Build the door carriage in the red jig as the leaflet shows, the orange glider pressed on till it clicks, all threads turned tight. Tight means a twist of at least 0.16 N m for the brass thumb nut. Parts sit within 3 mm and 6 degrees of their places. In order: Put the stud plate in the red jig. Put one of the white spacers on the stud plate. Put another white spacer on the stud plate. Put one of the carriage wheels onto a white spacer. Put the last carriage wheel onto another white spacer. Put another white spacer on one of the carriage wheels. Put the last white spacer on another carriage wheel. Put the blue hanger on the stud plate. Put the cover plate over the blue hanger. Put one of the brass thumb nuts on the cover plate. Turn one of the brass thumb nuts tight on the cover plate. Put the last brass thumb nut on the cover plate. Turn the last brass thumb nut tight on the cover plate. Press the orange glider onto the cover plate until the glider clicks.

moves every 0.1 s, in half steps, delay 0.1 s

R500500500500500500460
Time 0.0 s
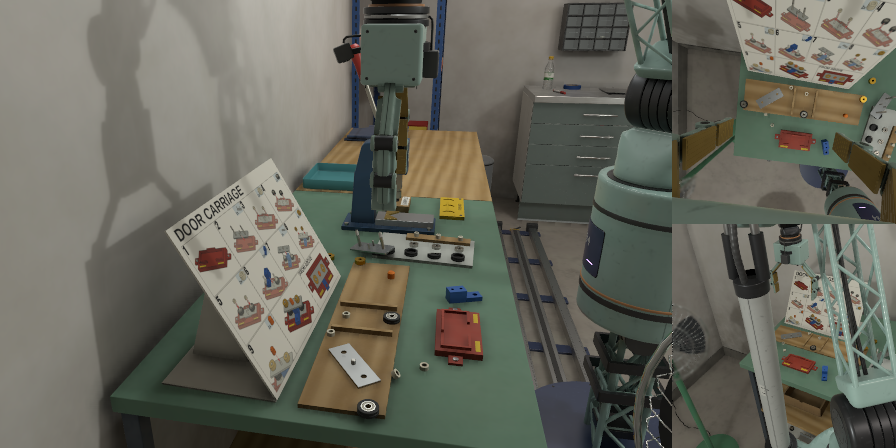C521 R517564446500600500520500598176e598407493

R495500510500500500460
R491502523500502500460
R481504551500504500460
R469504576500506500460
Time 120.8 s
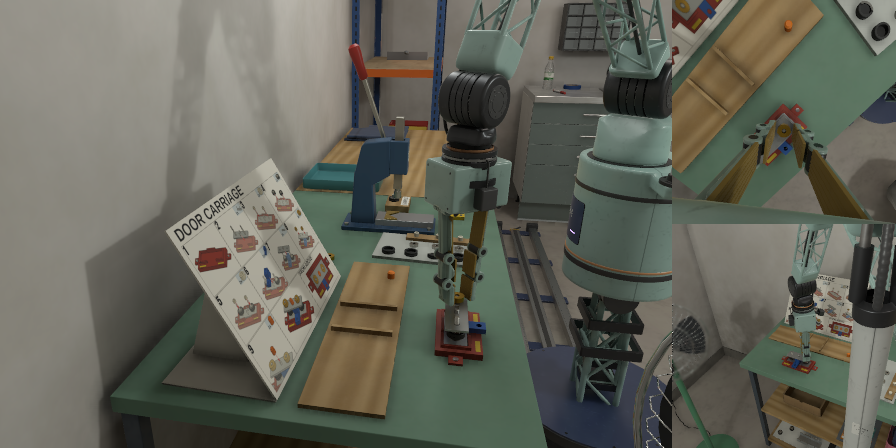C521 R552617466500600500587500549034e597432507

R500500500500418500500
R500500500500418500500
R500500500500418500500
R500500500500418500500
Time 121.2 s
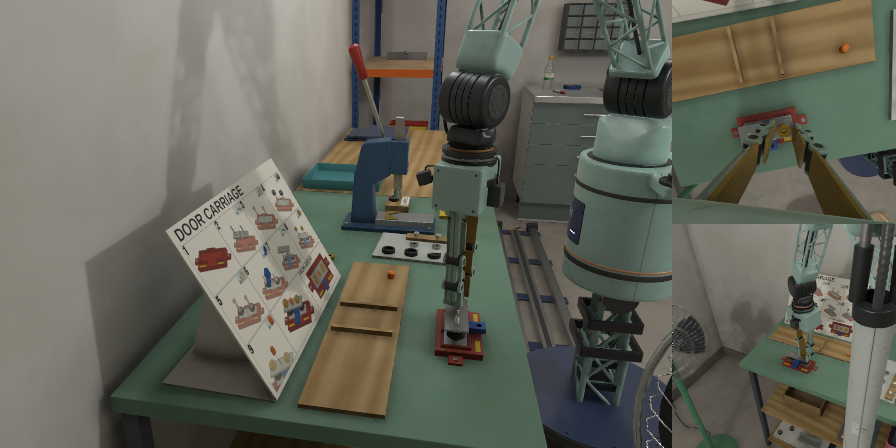C521 R552617466500600500544500590034e597432507

R500500500500418500500
R500500500500418500500
R500500500500418500500
R500500500500416500500
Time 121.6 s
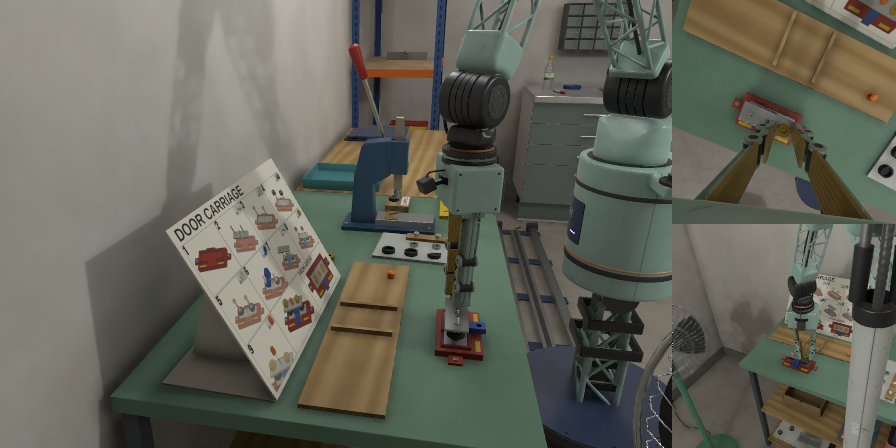C521 R552617466500600500485500599034e597432507

R500500500500416500500
R500500500500418500500
R500500500500418502500
R500498500500418502500
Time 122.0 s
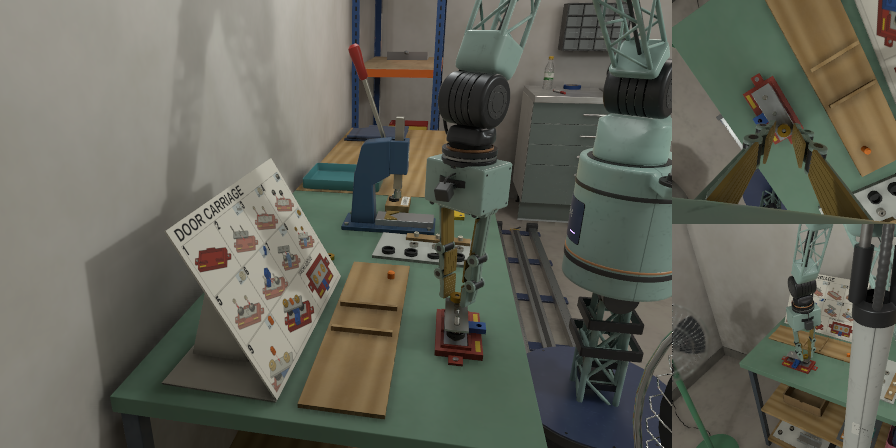C521 R552617466500600500430500572034e597432507

R500498500500418500500
R500500500500418500500
R500502500500418500500
R500500500502418500500
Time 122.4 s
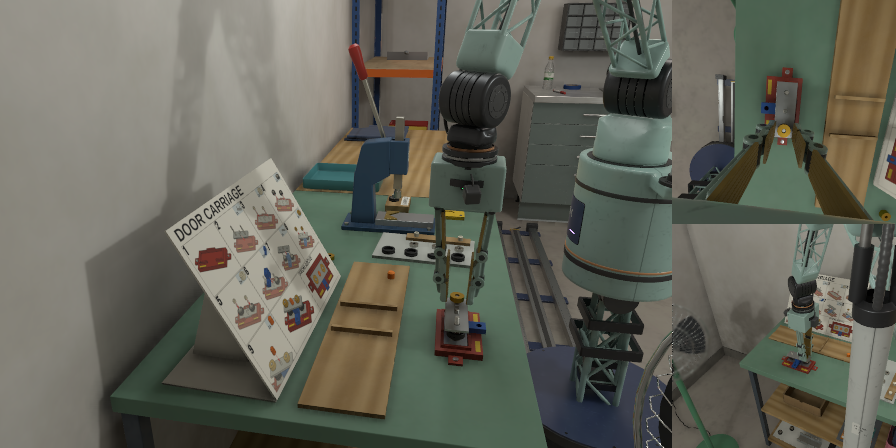C521 R552617466500600500402500519034e597431507

R500500500502418500500
R500500500500418500500
R500500500500416500500
R498500500500418500500
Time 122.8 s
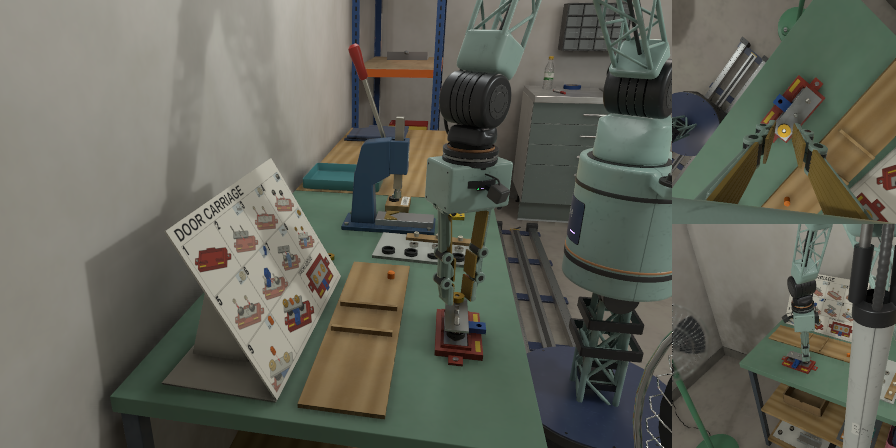C521 R552617466500600500409500459034e597432507

R500500500500418500500
R500500500500438500482
R500500500500498500500
R500500500500556500500
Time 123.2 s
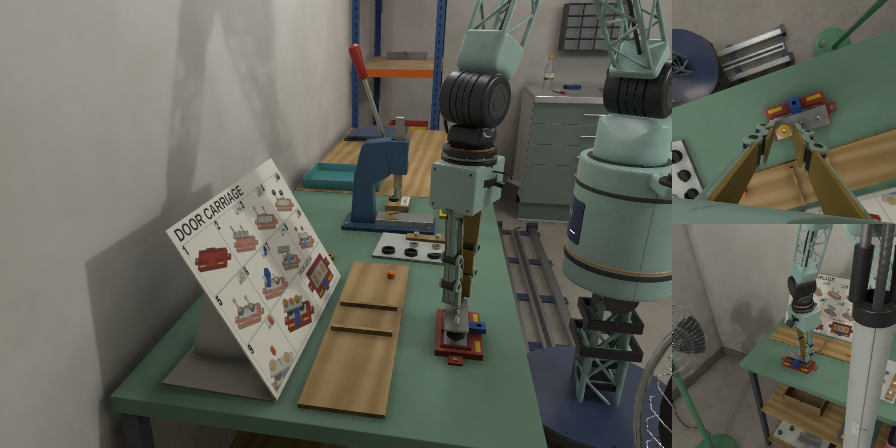C521 R552617466500600500439500421034e597432507

R500500500500580500500
R500498500500584500500
R500498500500584500500
R500498500500584500500
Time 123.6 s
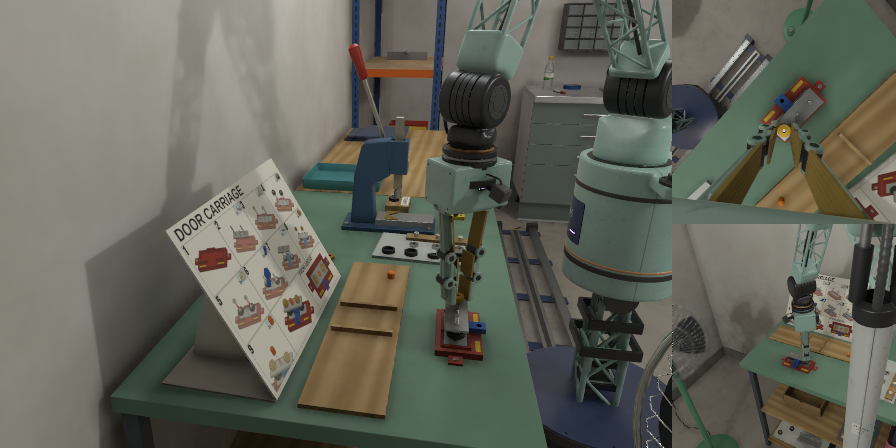C521 R552617466500600500406500467025e597432507

R500500500500582500500
R500498500500582500500
R500498500500582500500
R500500500500582500500
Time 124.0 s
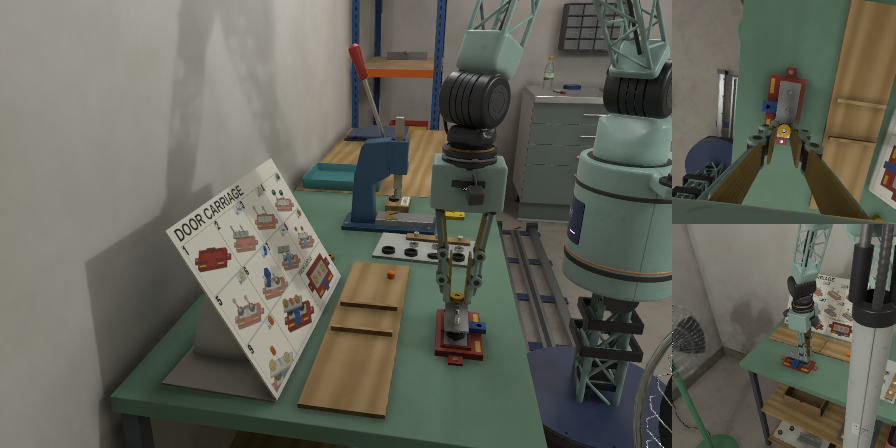C521 R552617466500600500404500527025e597432507

R500500500500582500500
R500498500500584500500
R500498500500584500500
R500500500500582502500
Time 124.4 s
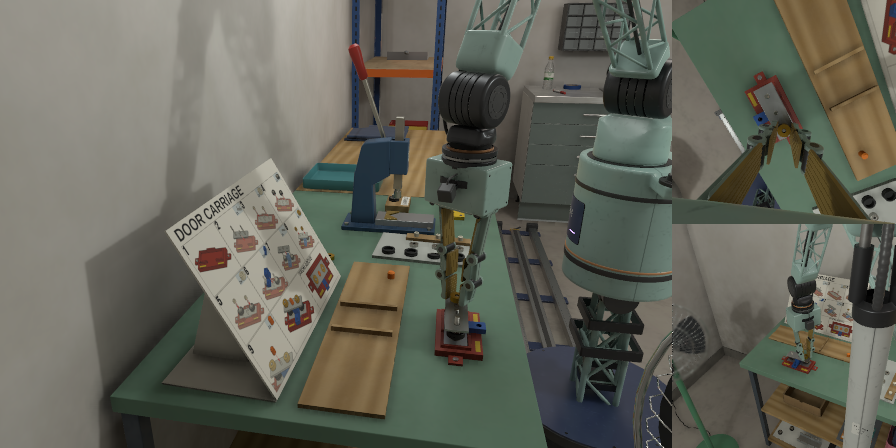C521 R552617466500600500437500578025e597432507

R500500500500582502500
R500498500500582500500
R500500500500582500500
R500500500500582500500
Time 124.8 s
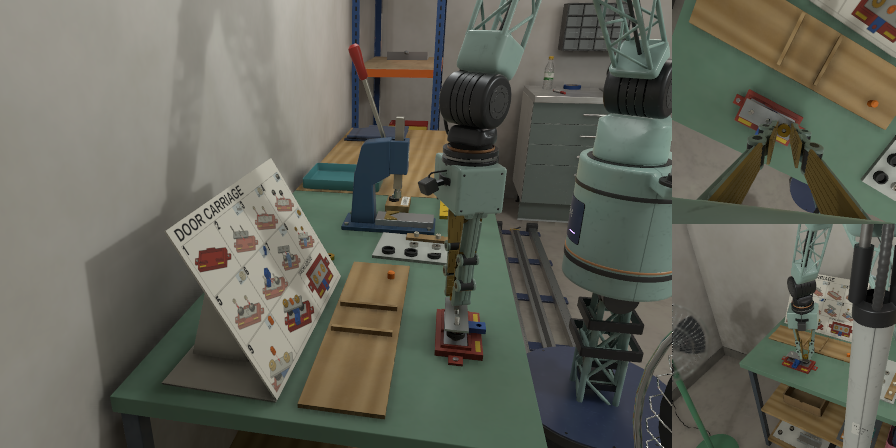C521 R552617466500600500492500600025e597432507

R500498500500582500500
R500498500500582500500
R500498500498584500500
R500500500498584500500
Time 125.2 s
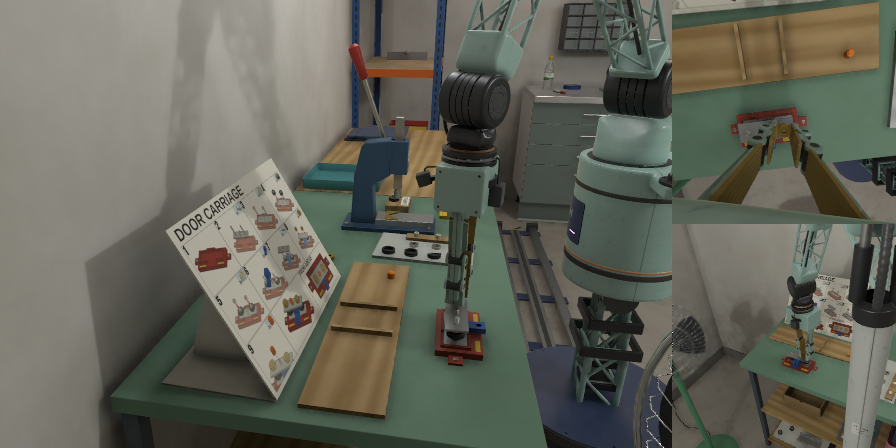C521 R552617466500600500551500586025e597432507

R500498500500582500500
R500498500500582500500
R500498500500582502500
R500500500500582500500
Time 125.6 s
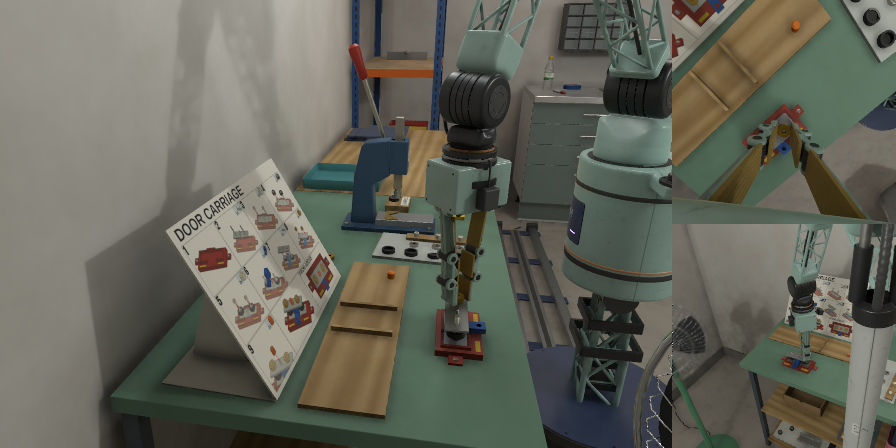C521 R552617466500600500591500541025e597432507

R500498500500582500500
R500498502500582500500
R500500500500582500500
R500500500500582500500
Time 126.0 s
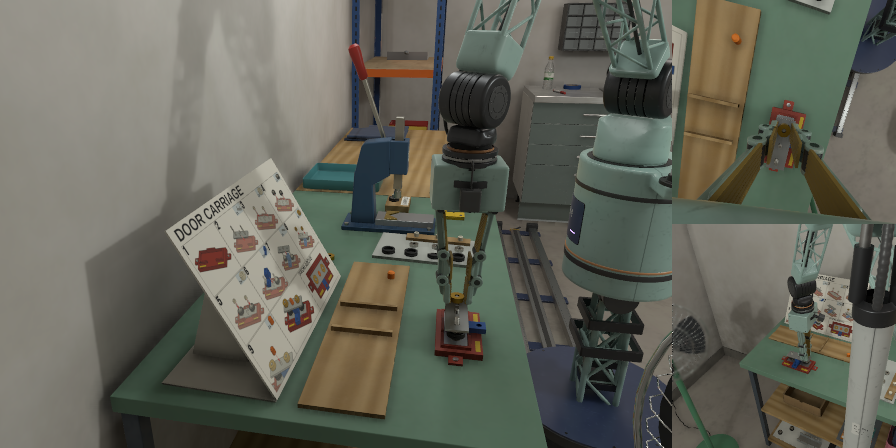C521 R552617466500600500598500481024e597432507

R500498500500568500500
R500498500500536500500
R500498500500510500500
hold
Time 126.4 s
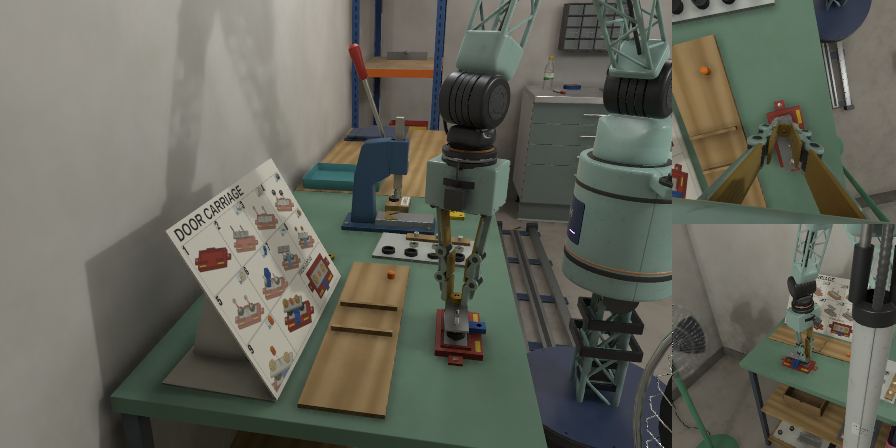C521 R551617466500600500584500445024e597432507

hold
hold
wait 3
R500496500500466500510
R500496500500432500509
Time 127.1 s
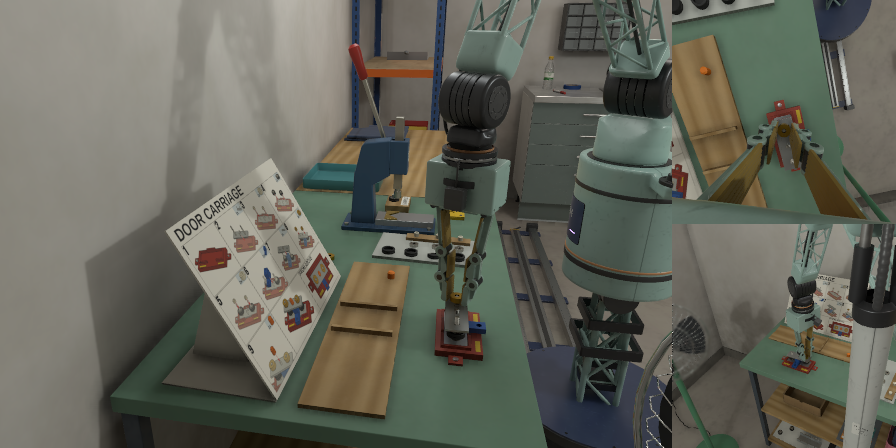C521 R551617466500600500584500446024e597432507

R500498500500418500500
R500500500500416500500
R500502500500416500500
R502500500500418500500
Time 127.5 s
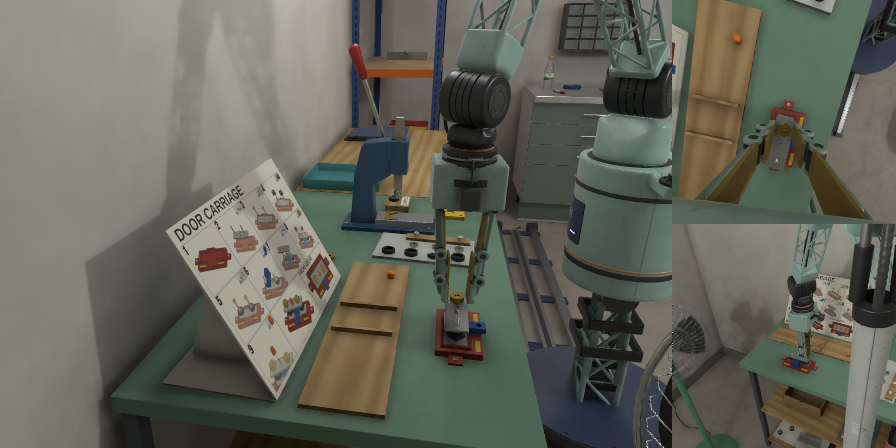C521 R551617466500600500600500497034e597432507

R500500500500418500500
R500500500500418500500
R500500500500418500500
R500500500500418500500
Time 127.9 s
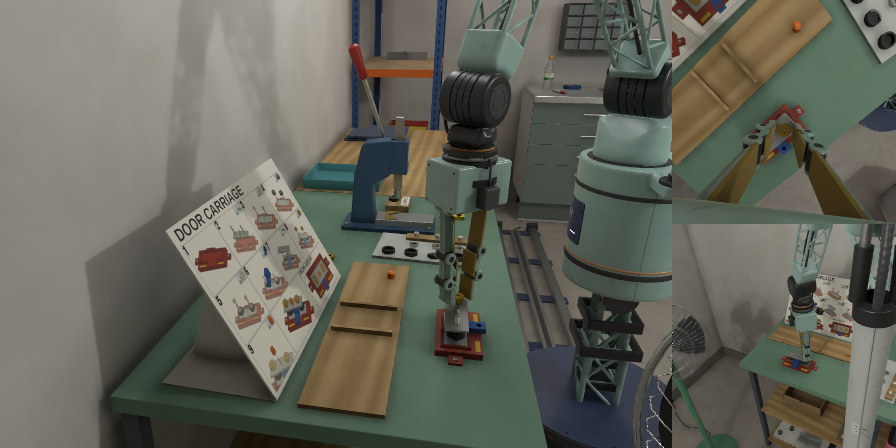C521 R552617466500600500583500555034e597432507

R500500500500418500500
R500500500500418500500
R500500500500418500500
R500500500500418500500
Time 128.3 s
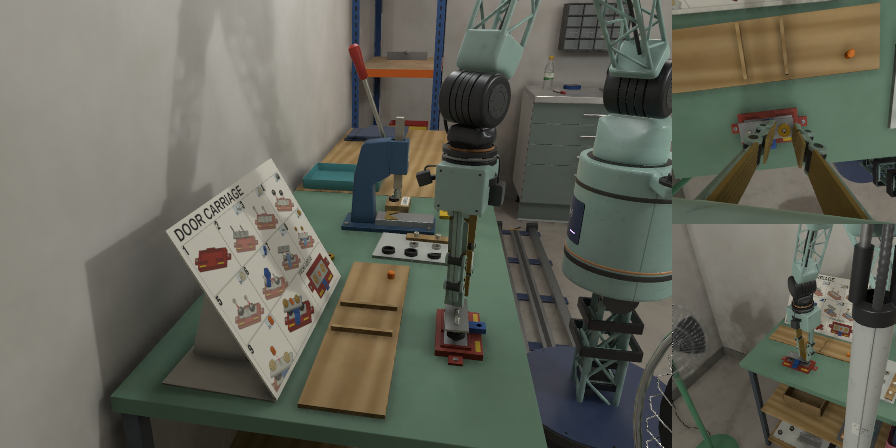C521 R552617466500600500537500593034e597432507

R500500500500418500500
R500500500500416500500
R500498500500418500500
R500498500500418500500
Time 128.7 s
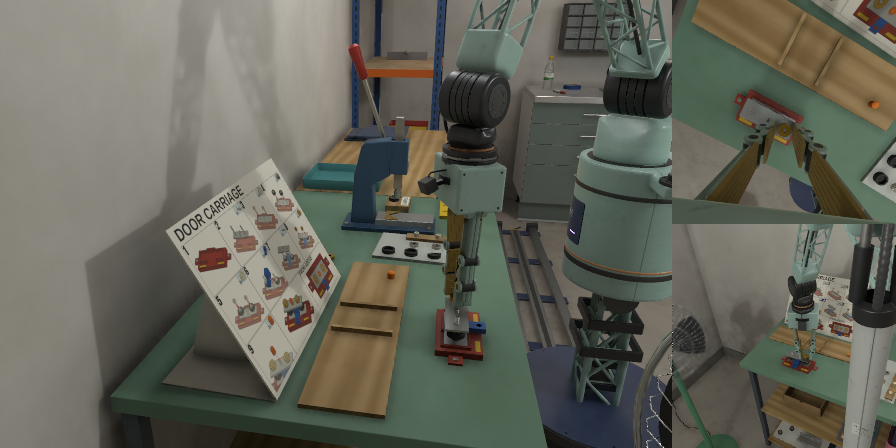C521 R552617466500600500476500597034e597432507

R500500500500418502500
R500502500500416502500
R500500500502418500500
R500500500502418500500
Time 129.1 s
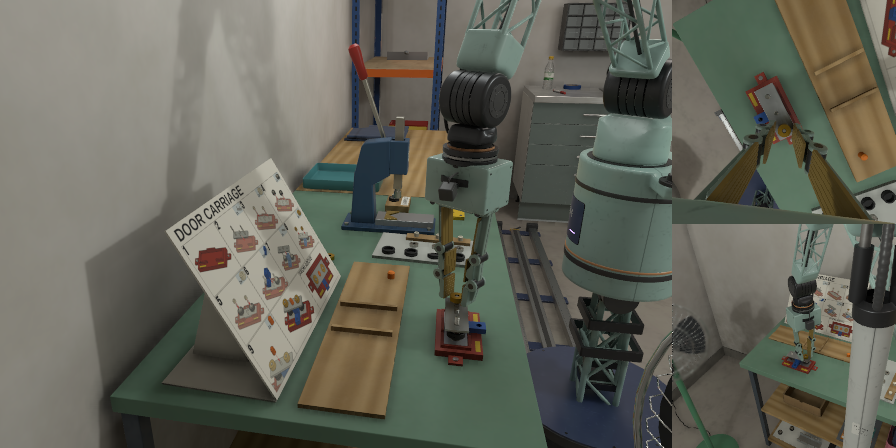C521 R552617466500600499425500566034e598431507

R500500500500418500500
R500500500500418500500
R500498500500418500500
R500500500500418500500
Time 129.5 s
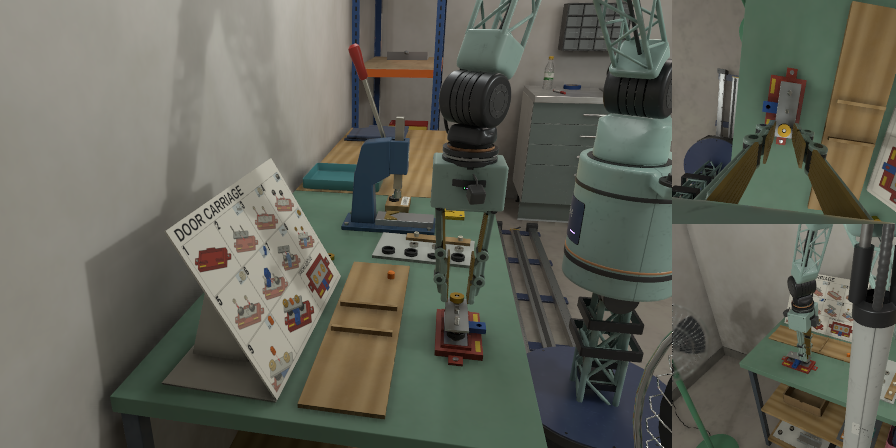C521 R552617466500600500401500511034e598431507

R500500500500418500500
R500500500500418500500
R500500500500416500500
R500500500500418500500
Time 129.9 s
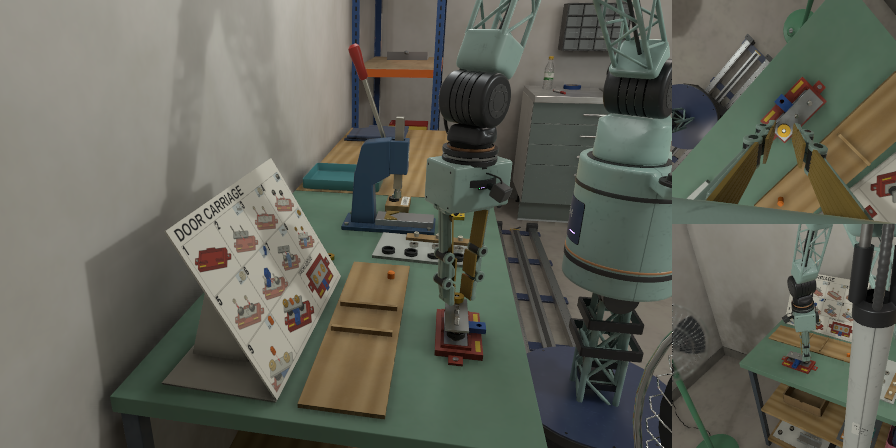C521 R552617466500600500412500452034e598431507

R500500500500438500482
R500500500500498500500
R500500500500556500500
R500500500500582500500
